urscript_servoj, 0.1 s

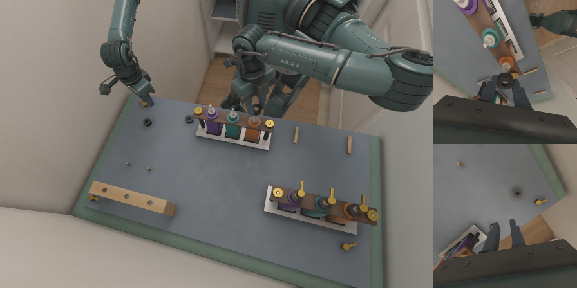R joints 105 12 -108 64 -70 84 41, 558 -60 181, -1 0 -100, 14 -99 0, 22. L joints 125 52 -110 132 105 -97 157, 327 235 223, 3 26 -96, -99 13 0, 32. Torso joints 427. Base. Camera 608 463 783, -19 -36 -91, -77 64 -9
servoj([1.8352, 0.2032, -1.8879, 1.1172, -1.2174, 1.4602, 0.7078]) # right
rq_move(204) # right
servoj([2.1838, 0.9161, -1.9193, 2.2996, 1.8390, -1.6931, 2.7329]) # left
rq_move(181) # left
set_torso([0.427])
set_base([0.000, 0.000, 0.0000])

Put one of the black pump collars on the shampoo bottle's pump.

servoj([1.8349, 0.2026, -1.8880, 1.1161, -1.2174, 1.4605, 0.7075]) # right
servoj([2.1704, 0.9164, -1.9269, 2.3052, 1.8221, -1.6830, 2.7385]) # left
rq_move(195) # left
set_base([0.000, 0.000, 0.0002])
